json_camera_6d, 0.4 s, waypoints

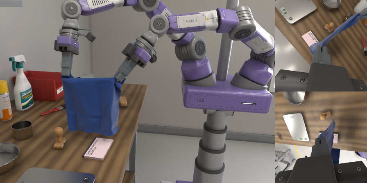R -257 -68 864, -7 100 0, 8 1 100, 2. L -64 -52 842, -61 79 2, -53 -43 73, 2. Camera 1404, 3 -94 -34
{"right": {"position": [-0.257, -0.068, 0.864], "rotation": [-0.994, -0.074, 0.079, 0.079, 0.010, 0.997], "gripper": 0.002}, "left": {"position": [-0.064, -0.052, 0.842], "rotation": [-0.585, -0.439, -0.682, -0.530, -0.430, 0.731], "gripper": 0.002}}

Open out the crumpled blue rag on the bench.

{"right": {"position": [-0.235, -0.051, 0.870], "rotation": [-0.999, -0.039, 0.026, 0.025, 0.038, 0.999], "gripper": 0.000}, "left": {"position": [-0.042, -0.036, 0.848], "rotation": [-0.603, -0.420, -0.678, -0.533, -0.420, 0.735], "gripper": 0.006}}
